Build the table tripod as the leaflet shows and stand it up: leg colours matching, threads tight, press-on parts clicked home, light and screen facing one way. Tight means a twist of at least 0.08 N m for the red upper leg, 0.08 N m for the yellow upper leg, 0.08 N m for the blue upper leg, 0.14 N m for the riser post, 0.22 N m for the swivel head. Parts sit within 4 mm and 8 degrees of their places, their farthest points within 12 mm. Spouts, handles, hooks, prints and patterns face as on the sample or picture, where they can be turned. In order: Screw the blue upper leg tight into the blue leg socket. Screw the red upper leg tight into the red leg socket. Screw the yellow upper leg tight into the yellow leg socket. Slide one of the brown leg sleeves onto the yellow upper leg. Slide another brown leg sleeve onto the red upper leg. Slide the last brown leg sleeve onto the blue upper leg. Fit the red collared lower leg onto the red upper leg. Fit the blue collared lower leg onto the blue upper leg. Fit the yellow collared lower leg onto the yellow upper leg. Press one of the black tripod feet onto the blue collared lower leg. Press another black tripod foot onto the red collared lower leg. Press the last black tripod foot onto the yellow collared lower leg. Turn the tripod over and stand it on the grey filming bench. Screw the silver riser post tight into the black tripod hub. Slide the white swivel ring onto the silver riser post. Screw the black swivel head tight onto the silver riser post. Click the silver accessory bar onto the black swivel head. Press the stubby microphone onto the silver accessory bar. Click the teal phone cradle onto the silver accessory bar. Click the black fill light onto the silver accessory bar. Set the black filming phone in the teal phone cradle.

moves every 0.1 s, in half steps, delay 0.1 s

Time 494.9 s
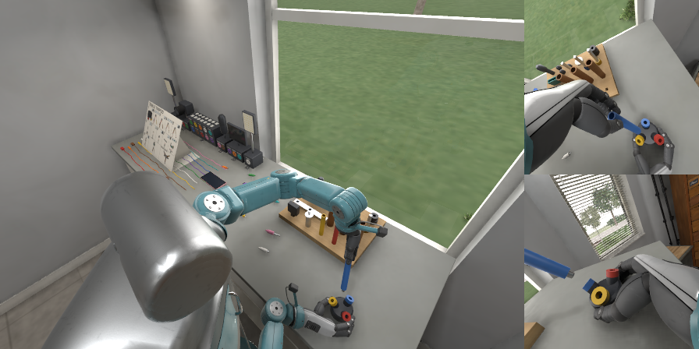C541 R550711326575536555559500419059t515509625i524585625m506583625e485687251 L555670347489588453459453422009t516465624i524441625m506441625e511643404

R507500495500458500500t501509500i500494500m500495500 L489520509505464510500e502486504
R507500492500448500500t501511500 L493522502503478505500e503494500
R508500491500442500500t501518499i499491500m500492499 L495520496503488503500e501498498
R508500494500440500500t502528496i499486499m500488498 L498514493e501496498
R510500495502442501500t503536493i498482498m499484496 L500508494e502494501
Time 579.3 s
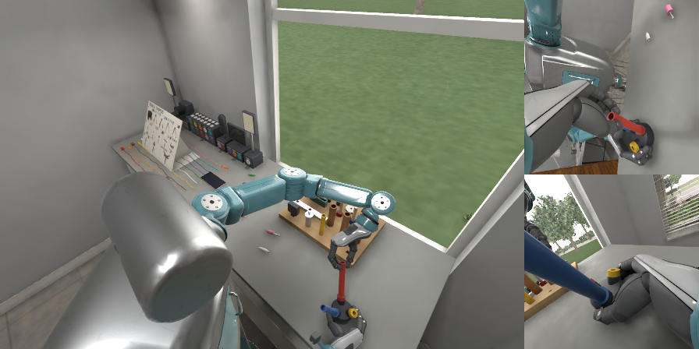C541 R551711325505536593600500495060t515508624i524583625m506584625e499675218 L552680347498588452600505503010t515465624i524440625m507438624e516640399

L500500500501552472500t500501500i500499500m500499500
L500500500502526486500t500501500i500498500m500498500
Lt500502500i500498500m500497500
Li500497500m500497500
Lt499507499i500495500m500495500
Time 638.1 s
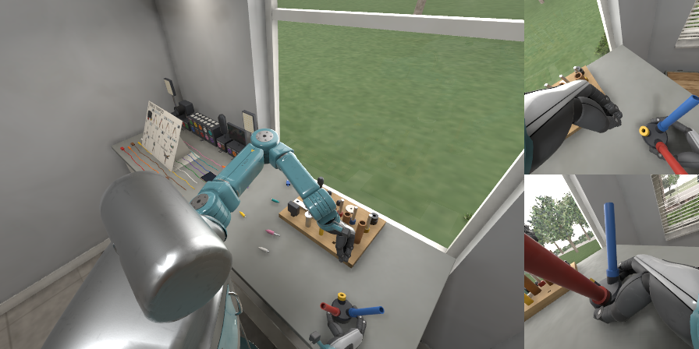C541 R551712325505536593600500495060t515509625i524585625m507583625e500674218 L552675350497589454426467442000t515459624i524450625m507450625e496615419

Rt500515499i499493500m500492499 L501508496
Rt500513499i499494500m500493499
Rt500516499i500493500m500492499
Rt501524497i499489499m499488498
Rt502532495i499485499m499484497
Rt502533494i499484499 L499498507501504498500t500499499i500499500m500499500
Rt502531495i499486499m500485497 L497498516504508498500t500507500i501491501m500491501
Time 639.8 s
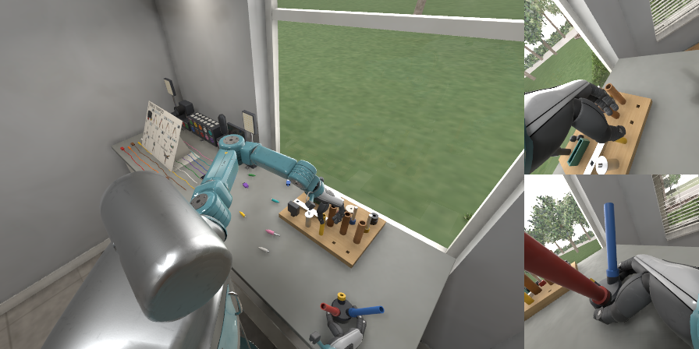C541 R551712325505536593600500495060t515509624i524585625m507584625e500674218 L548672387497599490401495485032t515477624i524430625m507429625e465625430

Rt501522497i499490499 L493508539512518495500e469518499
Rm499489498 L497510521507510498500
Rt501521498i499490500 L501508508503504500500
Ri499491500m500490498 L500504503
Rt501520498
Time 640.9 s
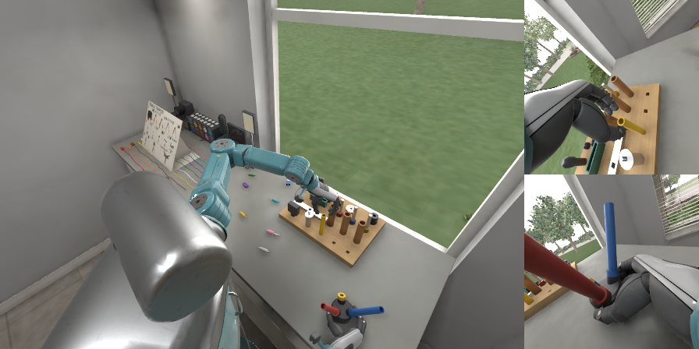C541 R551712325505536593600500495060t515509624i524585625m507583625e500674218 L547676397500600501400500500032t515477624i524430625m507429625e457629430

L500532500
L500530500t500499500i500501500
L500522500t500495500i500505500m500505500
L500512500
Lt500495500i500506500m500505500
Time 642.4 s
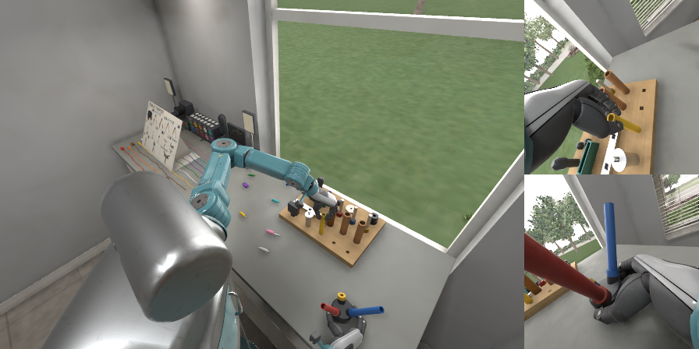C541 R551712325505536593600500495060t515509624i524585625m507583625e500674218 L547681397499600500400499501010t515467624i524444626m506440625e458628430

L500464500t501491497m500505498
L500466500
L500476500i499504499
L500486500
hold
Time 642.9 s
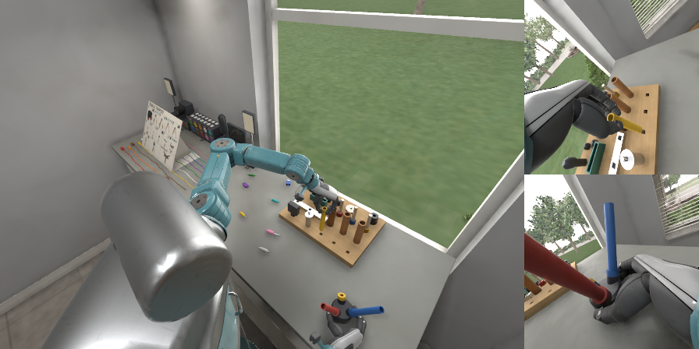C541 R551712325505536593600500495060t515509624i524585625m507583625e500674218 L547674397499600500400499501010t515467624i524444625m506440625e458628430

hold
L501498498500498500500
L501492493499492502500
L502484486496484505500
L505470476493472508500
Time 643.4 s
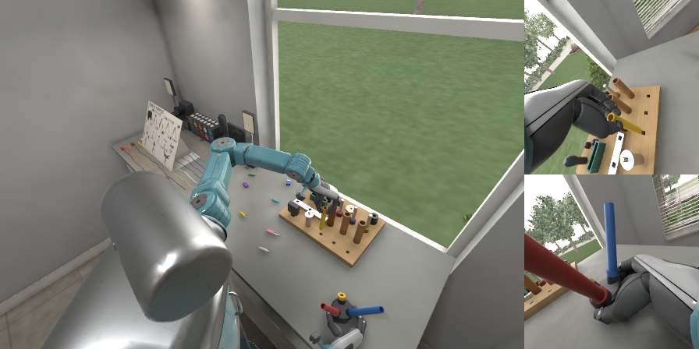C541 R551712325505536593600500495060t515509624i524585625m507583625e500674218 L547672396498600499400498497010t515467624i524443625m506440625e458628430

L509458462491460511500
L510452445487446515500
L513452432484434518500
L514460422485426521500t500491497e612442465
L515476415485424521500t500489497i499505498m500506497e613438452
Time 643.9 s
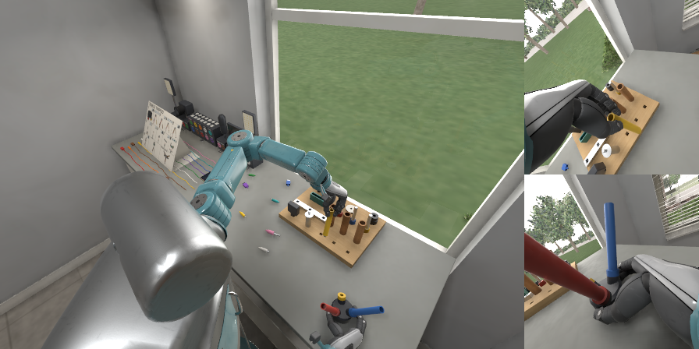C541 R551712325505536593600500495060t515509624i524585625m507583625e500674218 L549661382489598485414483453010t515467624i524443625m506440625e476620428

L513498414485422521500t501488496i499506498m500507497e602446446
L512522415483424520500t501487496
L513538421484430518500
L509550431486436517500m499507497
L504554443488448514500
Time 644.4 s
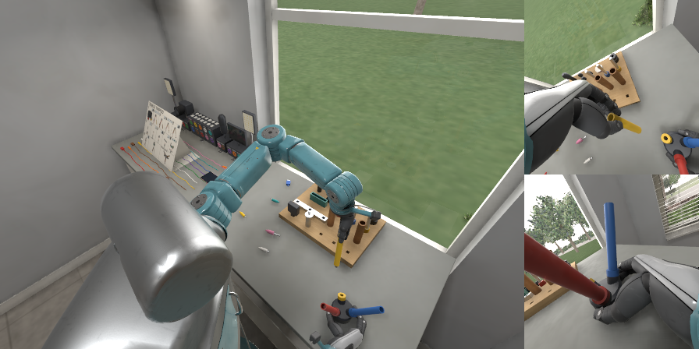C541 R551712325505536593600500495060t515509624i524585625m507583625e500674218 L553664359489592463466462414009t515466624i524444625m507440625e503609414

L504552453491462511500
L503542469495476506500
L501532480496486502500
L499520489497494500500
L498512493
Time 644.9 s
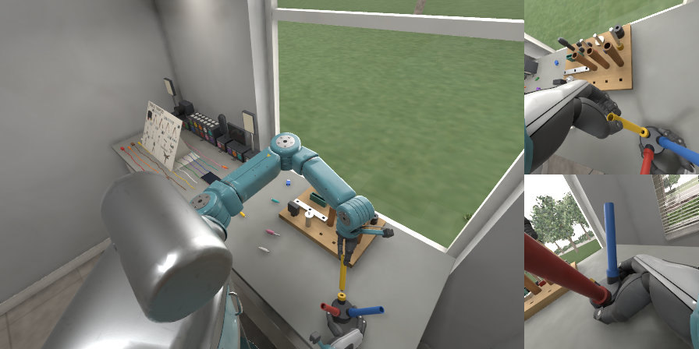C541 R551712325505536593600500495060t515509624i524585625m507583625e500674218 L553676349494589455493455411009t515466624i524444625m506440625e512612406

L500506497
hold
L500500500
hold
hold
Le500514503
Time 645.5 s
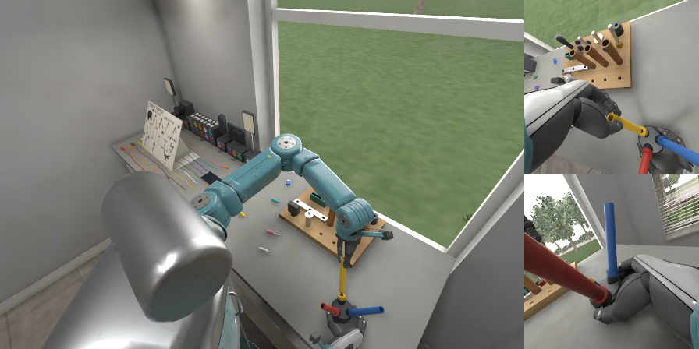C541 R551712325505536593600500495060t515509624i524585625m507583625e500674218 L553677348494589455493454411009t515466624i524444625m506440625e513613405

Le500532506
Le500544506
Le500544503
Le500542500
Le500544500
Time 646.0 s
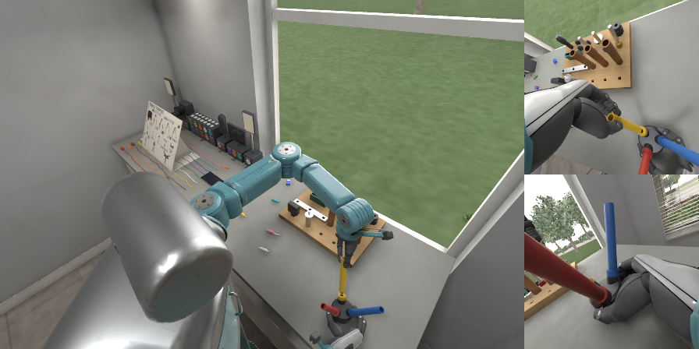C541 R551712325505536593600500495060t515509624i524585625m507583625e501674218 L553677348494589455493454411009t515466624i524444625m506440625e513621406

Le501546496
Le501548493
Le500538494
hold
hold
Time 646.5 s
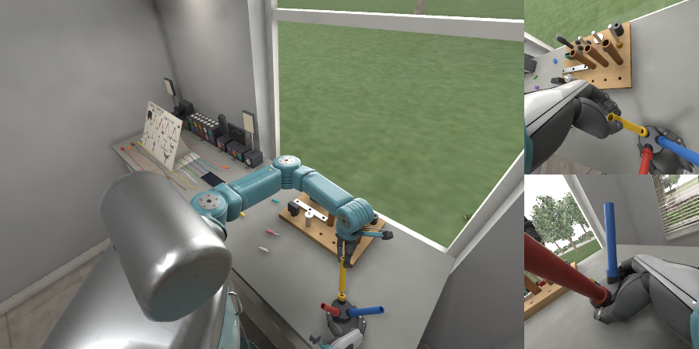C541 R551712325505536593600500495060t515509624i524585625m507583625e500674218 L553677349494589455493455411009t515466624i524444625m506440625e513633405

hold
L500502500
L500504497
L500506497498500499500e499490504
L500508497e499488504
L500506497e500494500
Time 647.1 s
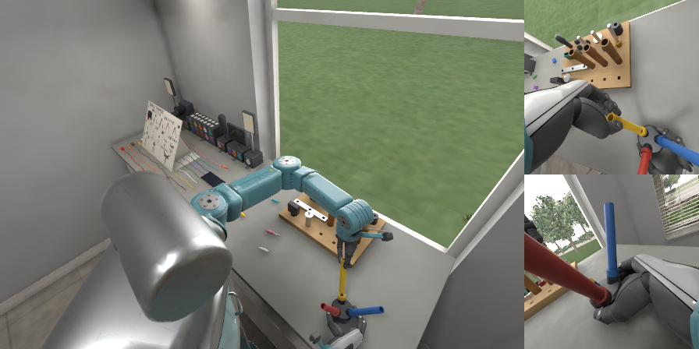C541 R551712325505536593600500495060t515509624i524585625m507583625e501674218 L553678348494589455493454411009t515466624i524444625m506440625e513632405

L498506496
L500506497
L500506497
hold
hold
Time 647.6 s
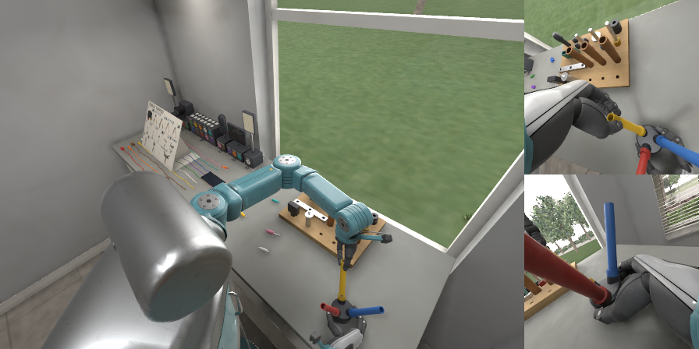C541 R551712325505536593600500495060t515509624i524585625m507583625e500674218 L553679347494589454493454412009t515466624i524444625m506440625e513632405

hold
L500500500499520489500
L500500500498542477500
L498500499497568463500
L498500499495588454500t500490497i499504499
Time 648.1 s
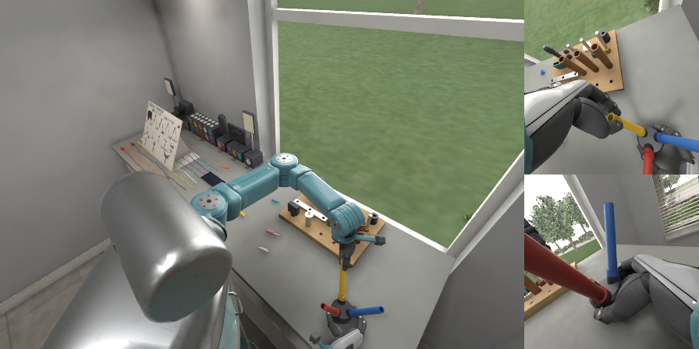C541 R551712325505536593600500495060t515509624i524585625m507583625e500674218 L553679347495589455469455416009t516466624i524444625m506440625e511632408

L498500499495596448500t500488496i499504498
L498500499495596448500t500487496i499505498
L497500500495598448500
L497500500495596448500
L497500500497582455500
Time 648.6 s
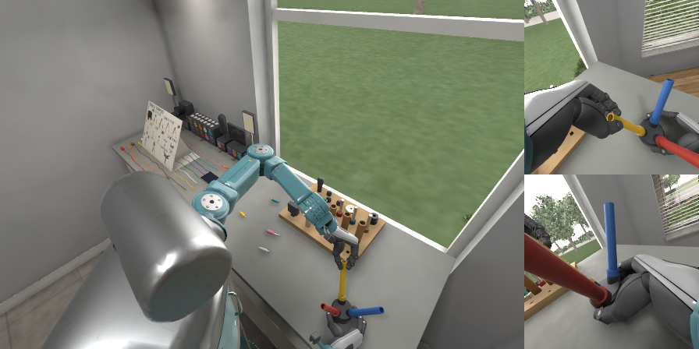C541 R551712325505536593600500495060t515509624i524585625m507583625e500674218 L553679347496589455403486480008t516466624i524445625m506440625e490631422

L499502502496568462500
L499502502496562468500
L499502502496556470500
L502502501497548473500
L502502501498544475500
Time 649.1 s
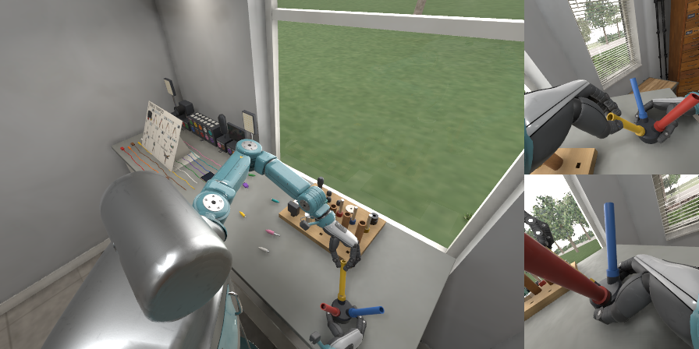C541 R551712325505536593600500495060t515509624i524585625m507583625e500674218 L552679347498589454408516535008t516466624i524445625m506440625e479629427

L502502501500544476500
L500502500498548475500t499488496m500508497
L500500500498556472500
L500500500497560466500e526538485
L500500500496566462500
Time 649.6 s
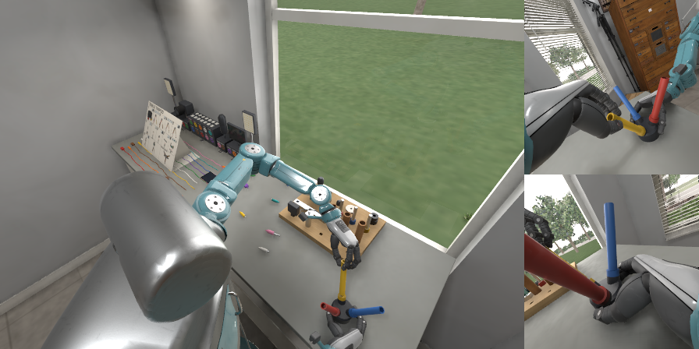C541 R551712325505536593600500494060t515509624i524585625m507583625e500674218 L552679347498589453443537573008t516466624i524445625m506440625e482632426

L499502502497580458500
L500502500498594451500
L500502500496598446500
L500502500496600446500
L502502501498600448500e584510433
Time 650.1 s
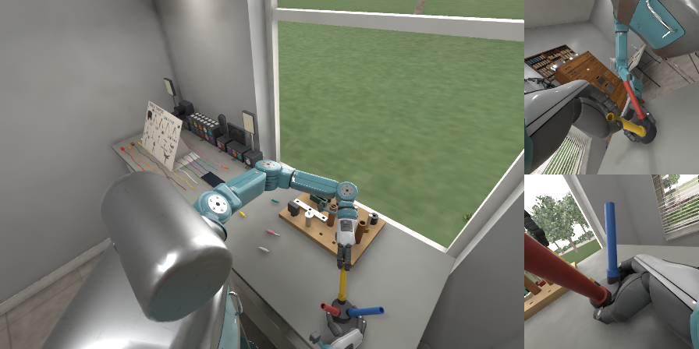C541 R551712325505536593600500494060t515509624i524585625m507583625e500674218 L552680347499587450529548583008t516466624i524445625m506440625e496644416

L503502500500598448500
L503502500499598446500e569482438
L501502498499600446500e557472446
L501502498500600445500e548456460
L504500498500592448500e533456473
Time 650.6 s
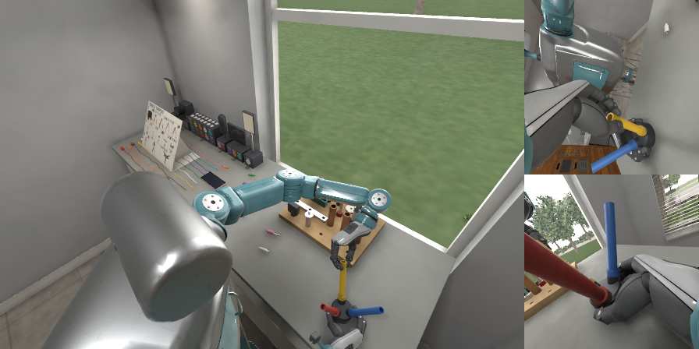C541 R551712325505536593600500495060t515509624i524585625m507583625e500674218 L552680348496586449594520527008t516466624i524445625m506440625e515643400

L503500500501574459500t498488496i499504499m500508496e522464484
L503502500501552472500
L502502501502528486500
hold
hold
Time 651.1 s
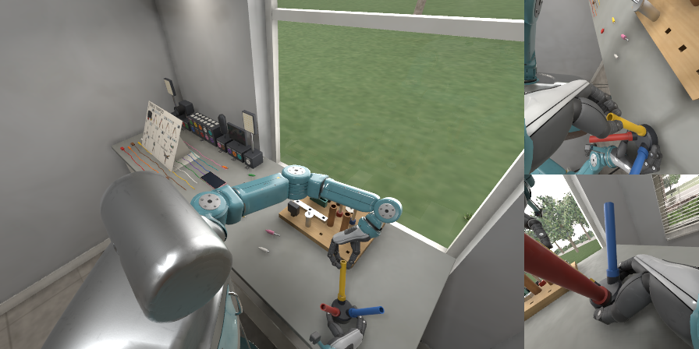C541 R551712325505536593600500495060t515509624i524585625m507583625e500674218 L553680348494587451595490469008t515466624i524445625m506440625e519636396

Lt498489497i499503499m500507497
Lt499495499i499501500m500503499
Lt501500500i500499500m499500500
Lt500501500m500499500
Lt500501500i500498500m500498500
Lt500502500i500498500m500498500
Lt500503500i500496500m500496500
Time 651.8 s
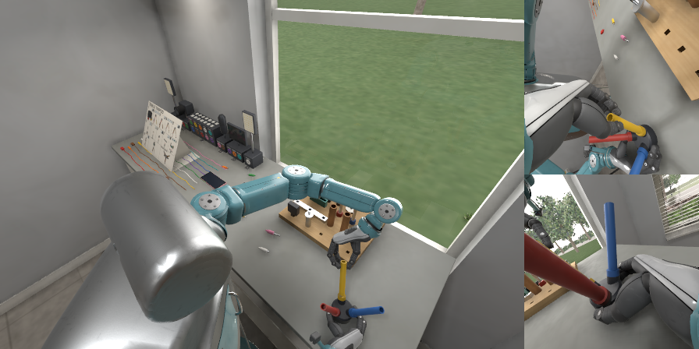C541 R551712325505536593600500495060t515509624i524585625m507583625e500674218 L553680348494587452595489469013t515468624i524443625m506438625e519636396

Lt500508500i500489500m500493500
Lt500506500m500495500
Lt500503500
hold
hold
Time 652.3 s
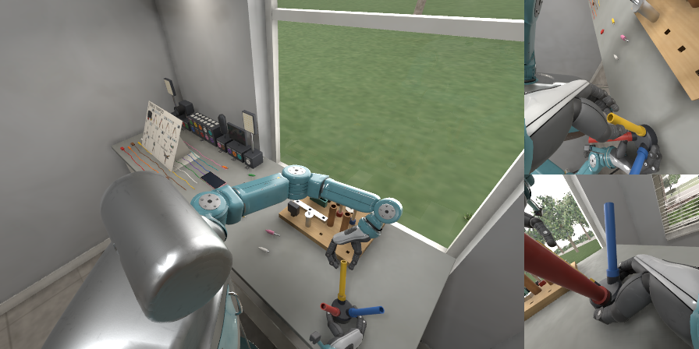C541 R551712325505536593600500495060t515509624i524585625m507583625e500674218 L553680348494587452595489469028t515475624i524432625m506432625e519636396

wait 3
L500500500500484506500
L500500500501464517500
L499500502503438534500e490506512
L497500500503414545500
L499500502504402551500
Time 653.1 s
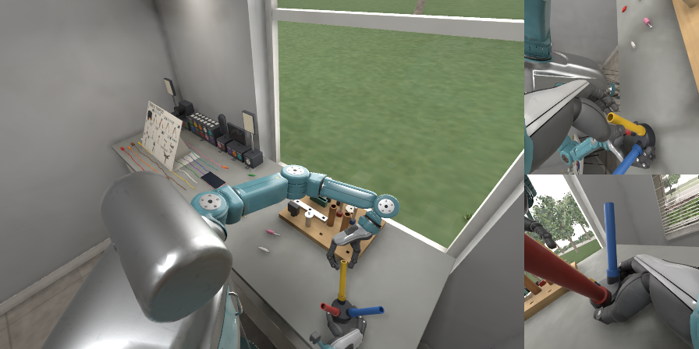C541 R551712325505536593600500495060t515509624i524585625m507583625e500674218 L553680347496587451600507503028t515475624i524432625m506432625e518637397

L499500502504400554500
L497498500504400554500e443506560
L498498499504400554500
L498498499502398552500
L498498499502398552500e415478564
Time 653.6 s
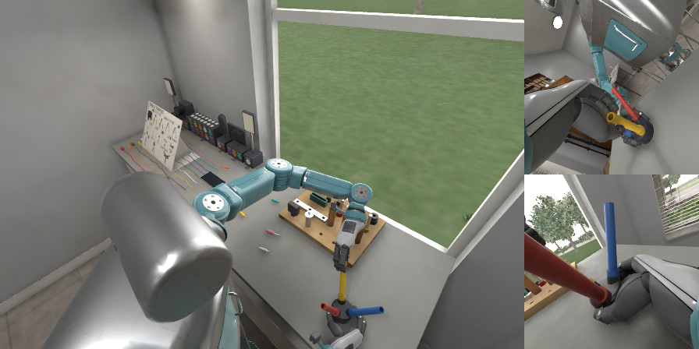C541 R551712325505536593600500495060t515509624i524585625m507583625e501674218 L553680347498588453553541574028t515475624i524432625m506432625e505640411

L497498500502400552500
L498500499502400552500
L498500499502414547500
L498498499501434535500
L498498499502446528500
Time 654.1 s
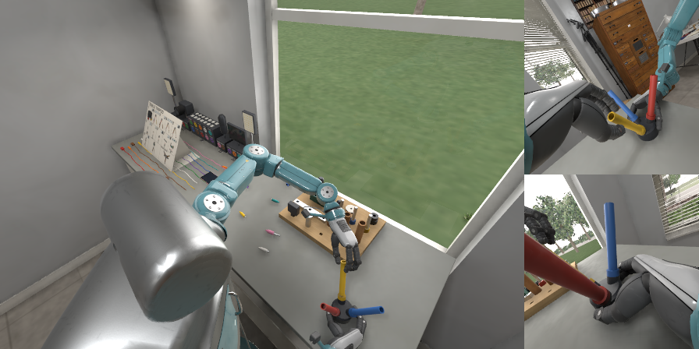C541 R551712325505536593600500495060t515509624i524585625m507583625e500674218 L552680347498589454449539577028t515475624i524432625m506432625e485633424

L498500499502450525500
L498498499500452524500
L500498497500454524500
L501500498502456525500
L500500500502456525500
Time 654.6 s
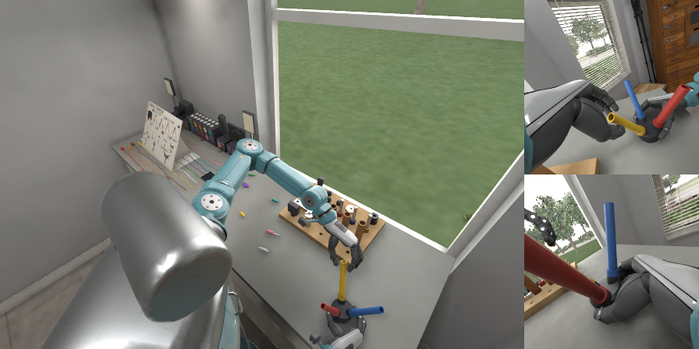C541 R551712325505536593600500495060t515509624i524585625m507583625e500674218 L552679347498589454414521546028t515475624i524432625m506432625e480628427

L500498500502452525500
L503500500501442530500e517494496
L504500501501432535500
L504498501503424539500
L503500500503412545500
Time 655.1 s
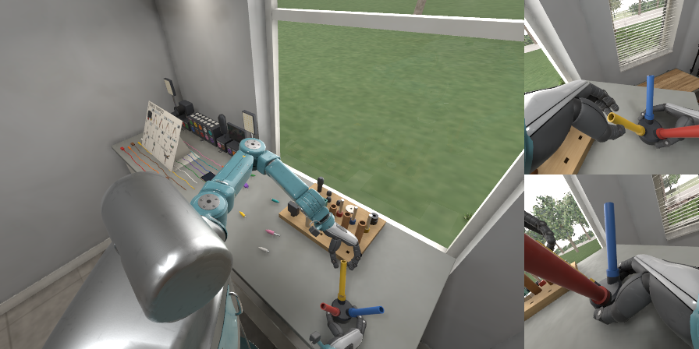C541 R551712325505536593600500495060t515509624i524585625m507583625e501674218 L552679347497589454400497502028t515475624i524432625m506432625e483627426

L503498500502402549500
L501500498502398552500
L500500500503398555500t500495500i499505500m500504500e589494439
L500500500504398556500m500505500
L500500500504406551500t500495500i500505500m500505500
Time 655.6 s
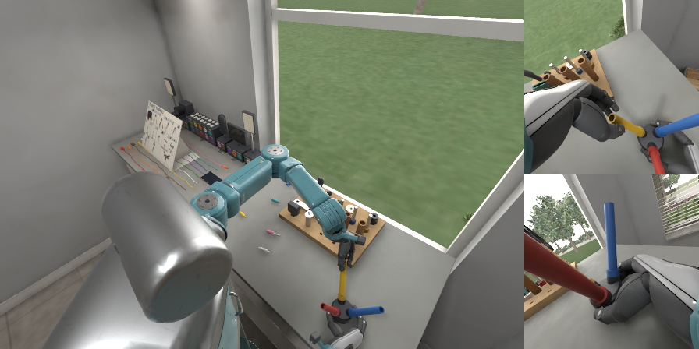C541 R551712325505536593600500495060t515509624i524585625m507583625e501674218 L553679347498588453454457422023t515472624i524434625m506434625e504628415

L500502497502426541500t500496500i500505500m500505500
L498500499502450528500t500497499i500502499m500501499
L498500499501476514500t501485495i499507497m500507497
Lt500499500i500501500m500501500
Lt501491498i499504500m500505499
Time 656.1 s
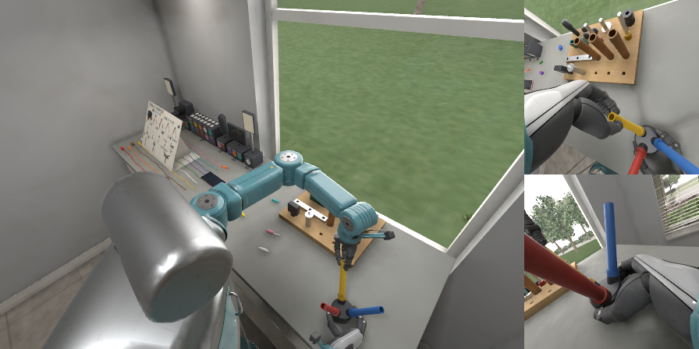C541 R551712325505536593600500495060t515509624i524585625m507583625e501674218 L553679347497588453509454412011t515466623i523440624m506439624e514628405

Lt502480493i498510497m499510496
L500502500498508496500t503473489i498513495m499513494
L500502500499528486500t502479491i499510496m500510495
L499500502498552472500t502483494i499508498m500509497
L500500500497576458500t501487495i499506498m500507497e454494545
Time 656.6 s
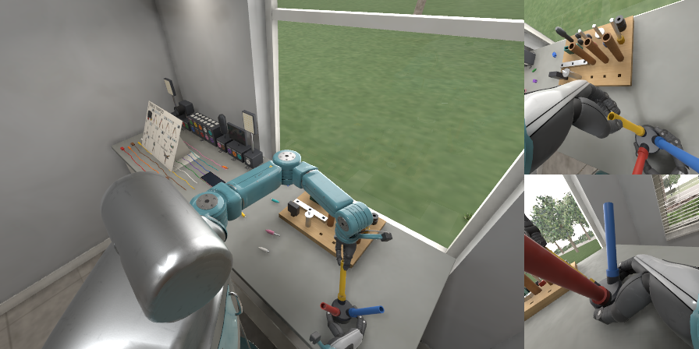C541 R551712325505536593600500495060t515509624i524585625m507583625e501674218 L553679347497588453492453412008t516464623i524442625m506440624e513628406

L498500499496592449500t499489497i498505499m500506498
L497500500496600446500t498493498i499504499m500504499
L497502500496602446500t498495499i499503499m501503499
L499502502495600448500t498496499i500502499m501502499
L499502502493594449500t498497499i500501499m500501499
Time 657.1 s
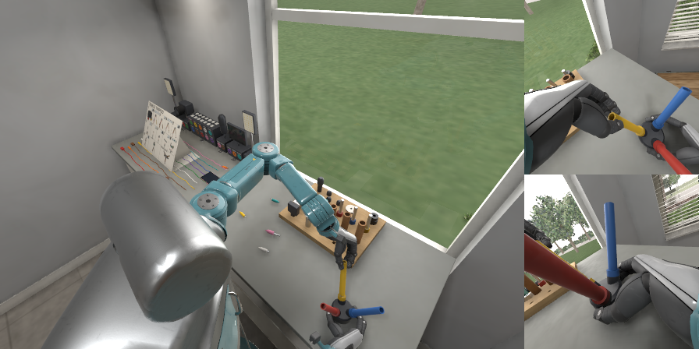C541 R551712325505536593600500494060t515509624i524585625m507583625e500674218 L553679347497588453412475459010t517466624i524441625m506441625e495628420

Ri500491500m499490499 L499502502495582456500t498498499
L499502502496570462500i499501500m500501500
L499502502496562465500t498496499i499502500
L502500501496554470500t499492498i499504499m500503499
Rt502521498 L502502501498548475500t499491497m500504498
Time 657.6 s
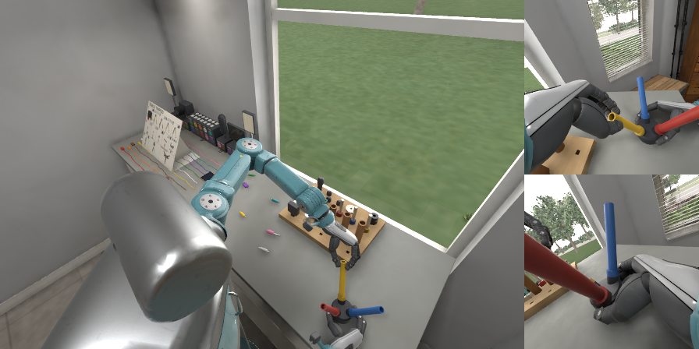C541 R551712325505536593600500495060t515509624i524585626m506584625e500674218 L552679347497588452404511526011t516466624i524441625m506440625e480627427

L502502501500544476500t499493498
L500500500500544476500t499495498i499503499m500503499
L500502500498548475500t499495499
L500500500498554472500
L500500500498556469500t499493498e523532488
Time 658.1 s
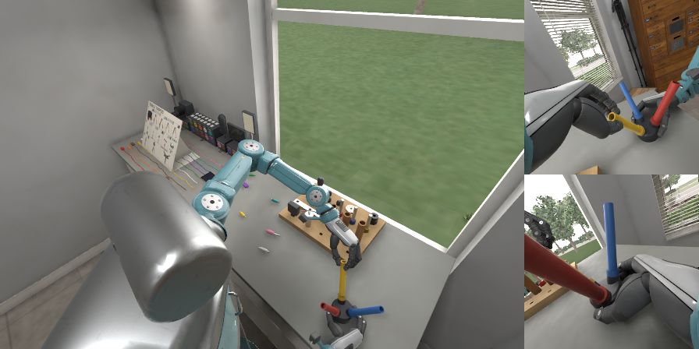C541 R551712325505536593600500495060t515509624i524585626m506584625e500674218 L552680348496588453428531563010t516466624i524441625m506441625e481629426

L501500498496560468500t499494498
L500502500497574461500t499495498i500502499m500502499
L500500500498592451500t499496499
L502500501496600446500
L503502500497602445500t499493498i499504499m500504499
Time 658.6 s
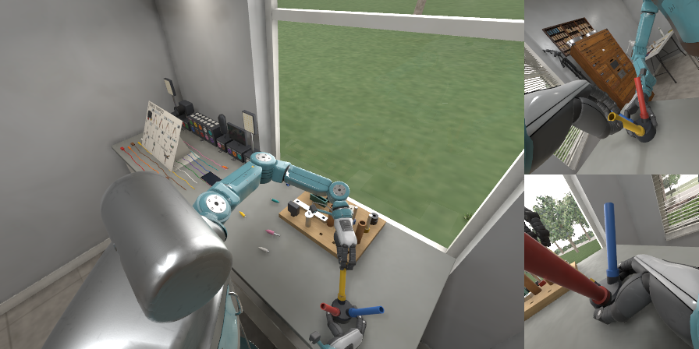C541 R551712325505536593600500494060t515509624i524585626m506584625e501674218 L552680348496588453499547588011t516466624i524441625m506440625e491639420

L501502498497602445500t499491498i499505499e584512433
L501500498497602445500
L501500498497602445500t499493498i499504499e566484438
L501502498500602445500t499495498i499502499m500503499
L501502498500600445500t499497499m500502499
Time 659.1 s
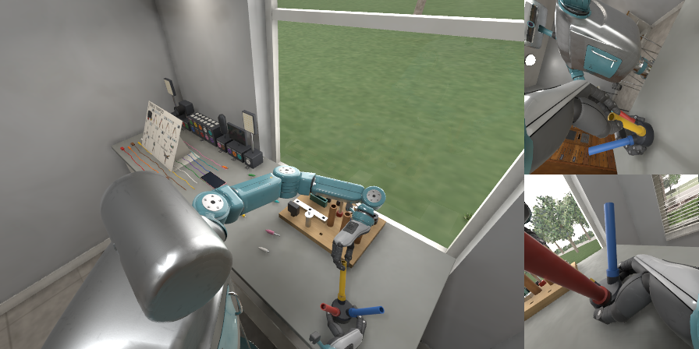C541 R551712325505536593600500495060t515509624i524585626m506584625e500674218 L553680348496587452587527541010t515466624i524442625m506441625e512642404

L501500498499598446500t499498499i500501499m500501499e530466471
L503500500499580455500t500499500i500501500m500501500
L503500500500558466500t500499500i500500501m500499500
L502500501500532482500t500501500i500499500m500498500
L500500500t500501500i500498500m500497500
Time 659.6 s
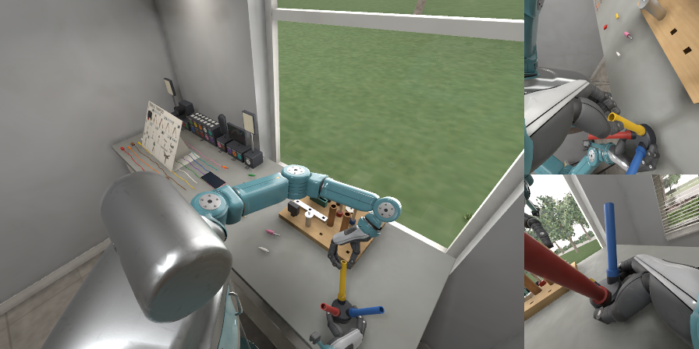C541 R551712325505536593600500495060t515509624i524585626m506584625e500674218 L553679347496588453595489472012t516468624i524441626m506440625e519636397

Lt500502500i500497500m500497500
Lt500505500i500494500m500494500
Lt499506500i500493500m500494500
L502500501501500498500
hold
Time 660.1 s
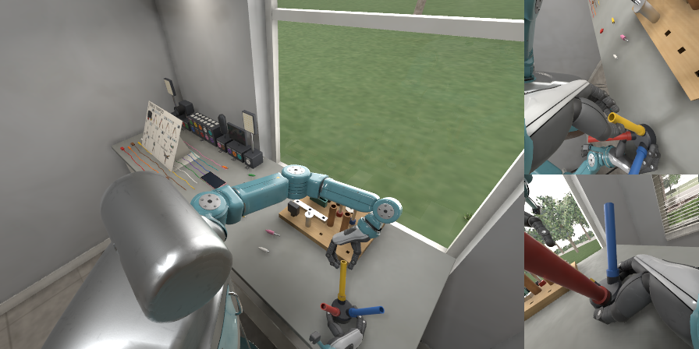C541 R551712325505536593600500495060t515509624i524585626m506584625e500674218 L553680347496588453595488470025t515473624i524434625m506433625e519636397

Rt501522497i499490499 L500500500500490506500t500501500
L500500500501470517500
L500500500502446528500e493504508
Rt501521498 L497500500503422539500
Rt501520498i499491500 L499500502502406549500
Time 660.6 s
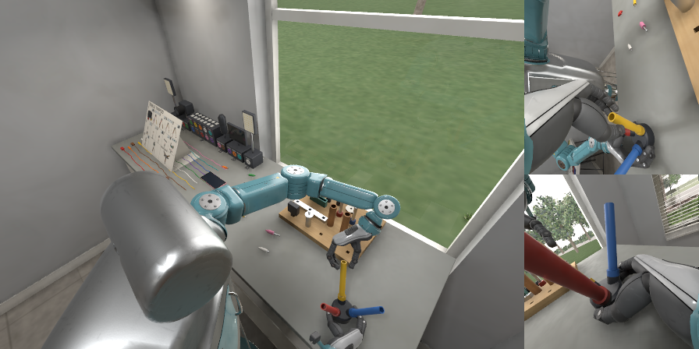C541 R551712325505536593600500495060t515509624i524585625m506584625e500674218 L553680347497588454600503498028t515475624i524432625m506432625e519637397

L500500500502402552500e463512542
Rt501518498m500491499 L500500500504402554500
L497500500504400554500
Rt501519498m500490499 L497500500502400552500
L500498500502400552500e421484564
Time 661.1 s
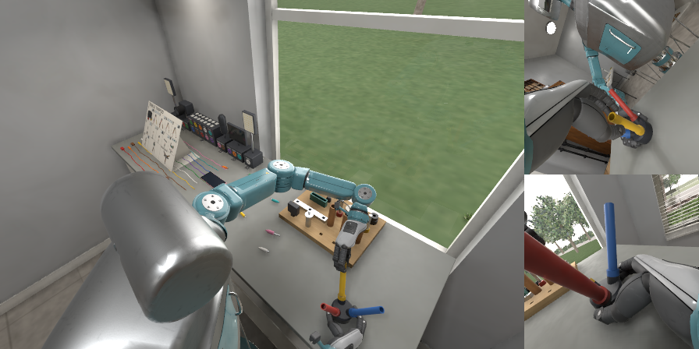C541 R551712325505536593600500495060t515509624i524585626m507584625e500674218 L553680347497589454550541576028t515475624i524432625m506432625e507640409

L500500500502400552500
L498500499502400552500
L498500499502408547500
L498498499501424538500
L498498499502438531500
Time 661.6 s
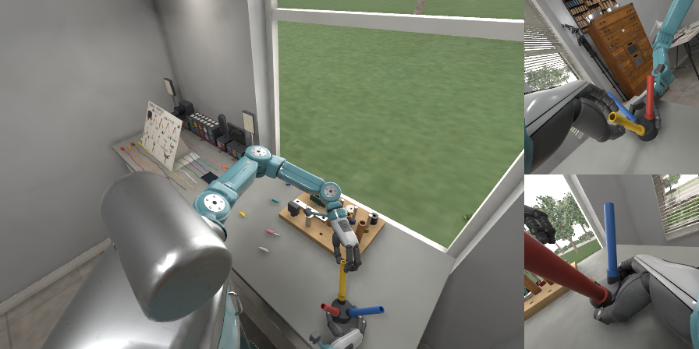C541 R551712325505536593600500495060t515509624i524585626m507584625e500674218 L553680347496589454461541582028t515475624i524432625m506432625e487634423

L498500499504444530500
L498500499502448528500
L498498499499452526500
L501498498500454524500
L501500498502454525500
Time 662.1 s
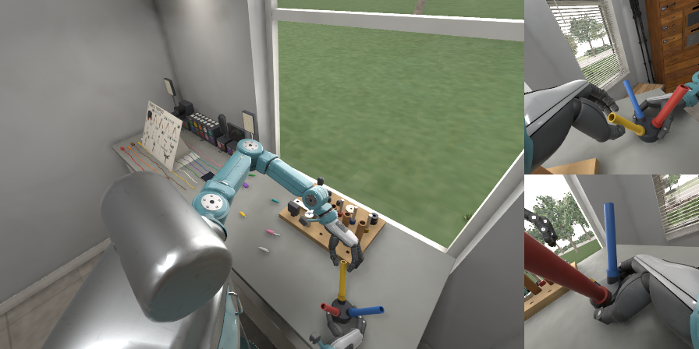C541 R551712325505536593600500495060t515509624i524585626m507584625e500674218 L552679347496588453414521547028t515475624i524432625m506432625e480629427

L500500500501450527500
L500500500501444530500e514492496
L503500500502438531500
L506498500504430535500
L503500500503416545500
